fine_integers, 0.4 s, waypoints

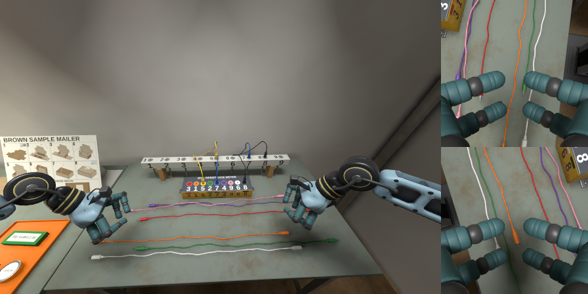R 394 -225 956, 13 44 -89, 96 -29 0, 16, tips 19 -16 109, 19 16 109, -19 16 109, -19 -16 109. L 379 273 955, 10 -55 -83, -99 -16 -2, 16, tips 19 16 109, 19 -16 109, -19 -16 109, -19 17 109. Base. Camera 140 -3 1394, 81 -3 -59, -3 -100 0
39409,-22469,95607,-22483,-16754,-5537,1616,1860,-1635,10920,1857,1601,10906,-1857,1587,10936,-1857,-1592,10933,37851,27334,95507,20482,-17474,6465,1604,1862,1591,10898,1857,-1633,10909,-1857,-1586,10905,-1857,1651,10913,0,0,0

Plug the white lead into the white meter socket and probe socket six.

34422,-23814,87080,-22058,-20287,-2192,1598,1860,-1657,10905,1857,1578,10893,-1857,1606,10947,-1857,-1576,10930,34035,36947,86987,21706,-20355,2521,1592,1862,1579,10890,1857,-1653,10928,-1857,-1624,10910,-1857,1650,10897,-16,4,-1
